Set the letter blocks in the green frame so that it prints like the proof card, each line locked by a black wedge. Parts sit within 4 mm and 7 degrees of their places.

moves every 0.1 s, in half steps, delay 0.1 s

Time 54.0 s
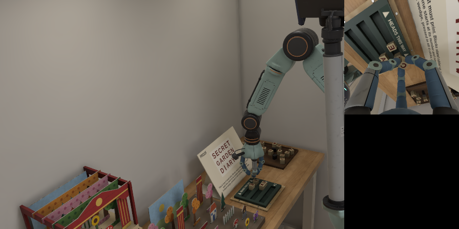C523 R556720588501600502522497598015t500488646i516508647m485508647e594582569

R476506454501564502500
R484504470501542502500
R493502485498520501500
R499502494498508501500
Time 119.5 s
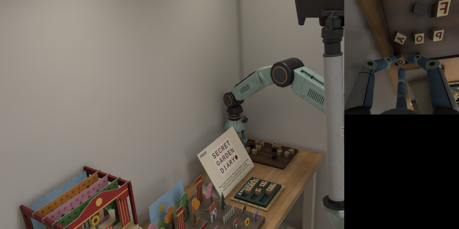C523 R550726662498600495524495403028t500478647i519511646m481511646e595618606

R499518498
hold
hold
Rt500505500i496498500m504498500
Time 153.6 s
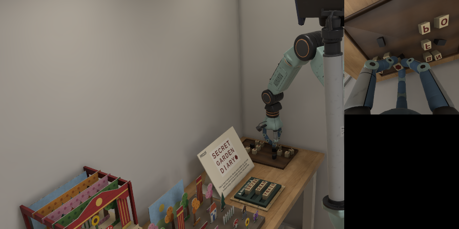C523 R593720651502600509486492599013t500482647i505503646m484510646e615588596

R459492380496450498500
R459494380497450499500
R459496380497450499500
R458498383496452500500
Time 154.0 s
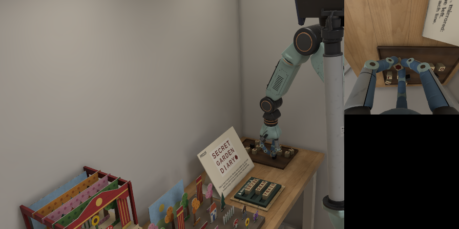C523 R584718625500600508451493587013t500482647i505503646m484510646e611580584

R457502381496452500500
R459502380497450499500
R458504378497450499500
R459506380497450499500
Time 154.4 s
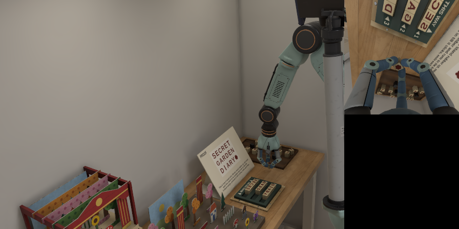C523 R574718600498600507423495563013t500482647i505503646m484510646e605577573

R458508378497450499500
R459508380498450501500
R459510389498454501500
R466510403498460501500
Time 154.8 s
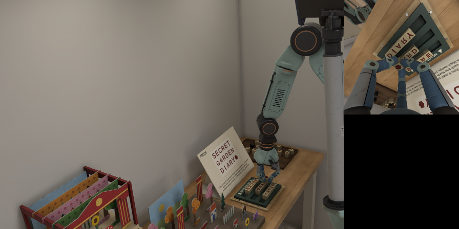C523 R565719574497600505405495531013t500482647i505503646m484510646e598576562

R475508429498472501500
R483506454498482501500m506496497
R491504477498490501500
R496502490
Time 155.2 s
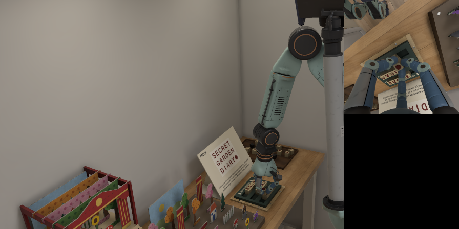C523 R560721560496600504401495512013t500482647i505503646m484510646e594577557

hold
hold
hold
hold
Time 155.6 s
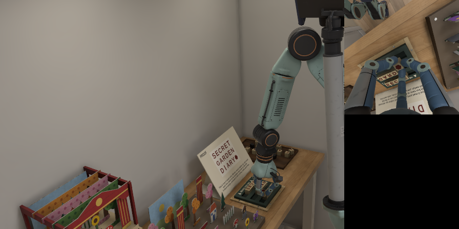C523 R560721560495600504401495511013t500482647i505503646m485510646e594577557

hold
R500510500499502498500
R500518500500504496500
R498518501
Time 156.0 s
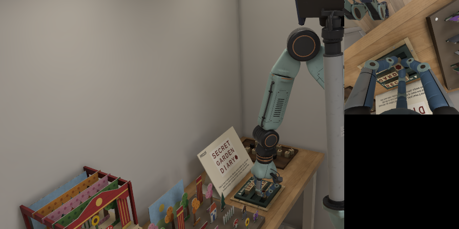C523 R560723560497600504401496513013t500482647i505503646m485510646e592579557

R499514498500500500500
R500512500
R500510500
R501512502
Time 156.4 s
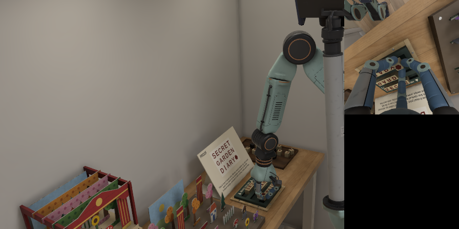C523 R560726560497600504401496513013t500482647i505503646m485510646e590581558

R501510502
R501506502
R502504503
hold
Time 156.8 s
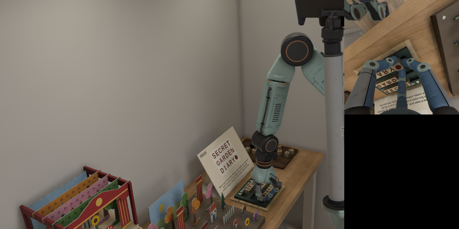C523 R560727560497600504401496513012t500482646i505504646m485510646e589582558

hold
hold
Rt500502499i498499499m503498499
Rt500499500i500499500m501500500
Rt500498500i502501500m498501500
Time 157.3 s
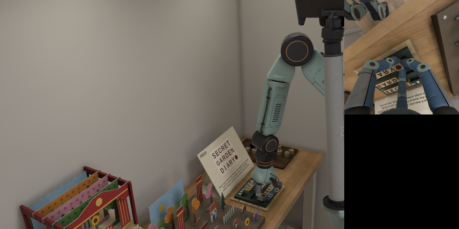C523 R560727560497600503401496513013t500482646i506504646m484511647e589582558

Rt500495501i504502500m496502500
Rt500495501i504502500
hold
Rt500495501m501499500
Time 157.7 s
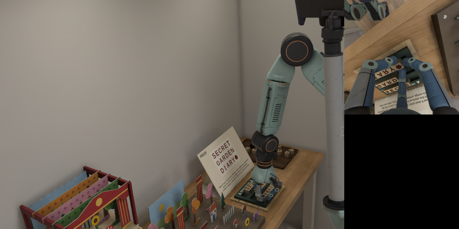C523 R560727560497600503401496513020t500480646i509506646m481513647e589582559

Rt500495501
Rt500495501
Rt500495501
R501490502
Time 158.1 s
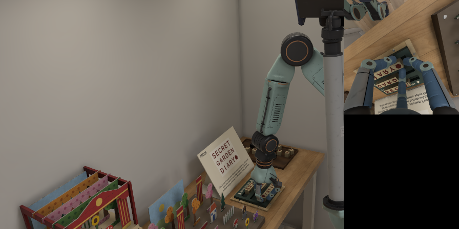C523 R560727560497600504401496513021t500478646i510506647m482512647e589582558

R501472502
R506466513500506500500t500502500i508505500m499499500
R516480533500518500500t500504500i509505500
R523490561498530501500
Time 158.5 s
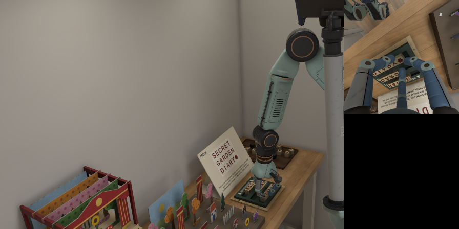C523 R562722564497600504402496519026t500477647i515509646m482511647e594578559

R532492586497540499500m499500500
R540492600497548499500
R543490608498552501500
R545490611498554501500
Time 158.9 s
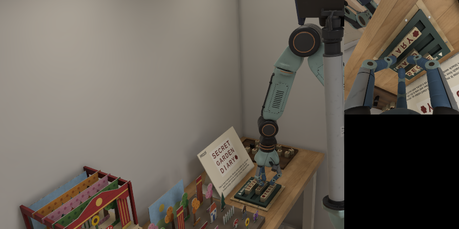C523 R570720584497600502414496551028t500478647i519511647m481511647e602577570

R547492614499554498500
R545494615499554498500
R544494614499556498500
R544496614500554500500
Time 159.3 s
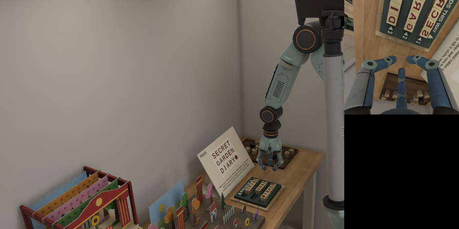C523 R580719608498600501441498581028t500478647i519511647m481511647e610578580

R546498613500554500500
R546500613499554498500
R544500614501554497500
R543502612501554497500
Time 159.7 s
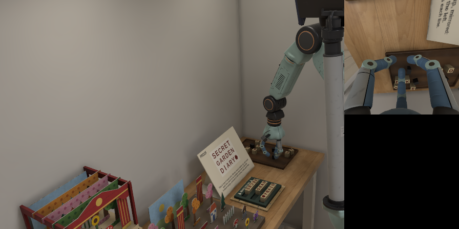C523 R590718633499600500478499598028t500478647i519511647m481511647e616583591

R546504613499554498500
R545506606499552498500
R539506598502548499500
R531504580502538499500
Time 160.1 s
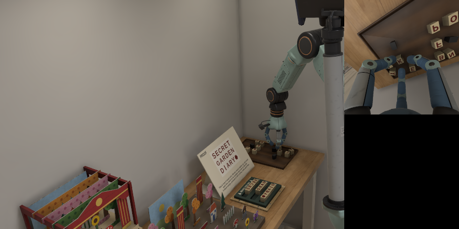C523 R600719655500600499517501599028t500478647i519511647m481511647e620591602

R522502555502526499500
R512500530502516499500
R504500514
R500500504
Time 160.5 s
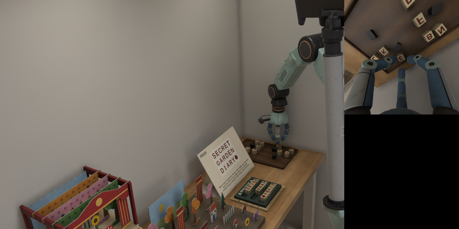C523 R603720663500600500530500595028t500478647i519511647m481511647e622595606

hold
hold
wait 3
R502516499500504500500
R502530499500506500500
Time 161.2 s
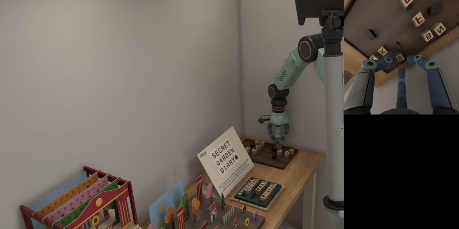C523 R603721664500600500531500595028t500478647i519511647m481511647e622595606

R503534501
R501532502500502500500
R500524500
R499518498
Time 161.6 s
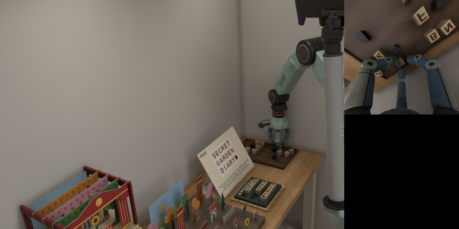C523 R603727664500600500533500594028t500478647i519511647m481511647e621599609

hold
R500504500
Rt500506500i495497500m505497500
Rt500503499i498499499m502499499
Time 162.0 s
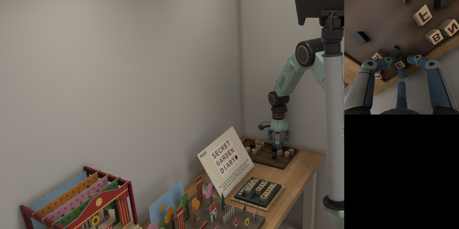C523 R603729664500600500533500594026t500480647i518511647m482511647e621600609

Rt500504498i494496497m506496497
Rt500503498m505496497
Rt500504499i496497499
hold
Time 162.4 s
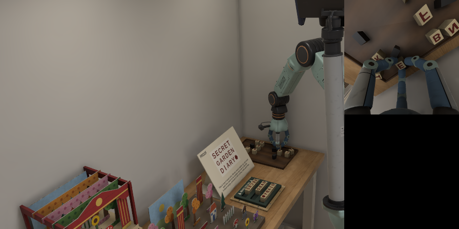C523 R603729664500600500533500594019t500482646i513507644m485510646e621600609

Rm503496499
hold
hold
R500488500
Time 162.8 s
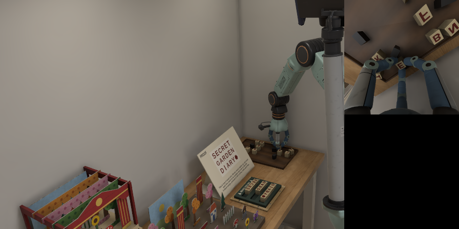C523 R603729664500600500533500594018t500482646i512507645m484510646e621600609

R500478500
R500466500
R500462496500498500500
R490472476500486500500
